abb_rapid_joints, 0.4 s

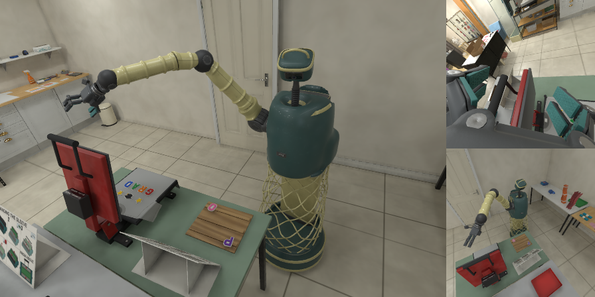R joints 154 21 -8 61 -55 -44 -83, 897 -709 737, 55 -63 -55, -78 -14 -61, 112. Torso joints 629. Base. Camera 1267 528 1149, -61 -57 -55, -62 78 -11
MoveAbsJ [154.1,21.0,-8.4,61.2,-54.5,-44.2,-83.2], vmax, fine, tool0;
g_MoveTo 112.0;
Set_torso [629.4];
Set_base [0.0,0.0,0.0];

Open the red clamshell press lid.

Stop;
